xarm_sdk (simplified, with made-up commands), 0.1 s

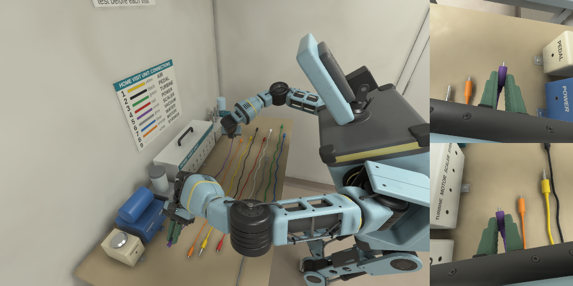R 620 -293 75, 11 -64 -76, -98 -18 1, 12. L 625 413 76, 9 64 -76, 99 -13 1, 12. Base. Camera 290 695 729, 35 -75 -56, -93 -37 -9
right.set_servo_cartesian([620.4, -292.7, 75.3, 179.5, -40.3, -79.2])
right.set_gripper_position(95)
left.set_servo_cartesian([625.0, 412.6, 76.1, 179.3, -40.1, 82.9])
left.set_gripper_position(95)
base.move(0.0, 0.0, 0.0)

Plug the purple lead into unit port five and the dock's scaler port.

right.set_servo_cartesian([620.2, -301.1, 100.3, 179.5, -40.3, -70.2])
right.set_gripper_position(0)
left.set_servo_cartesian([623.1, 378.9, 101.3, 178.4, -39.2, 76.5])
left.set_gripper_position(0)
base.move(0.1, 0.0, 0.0)
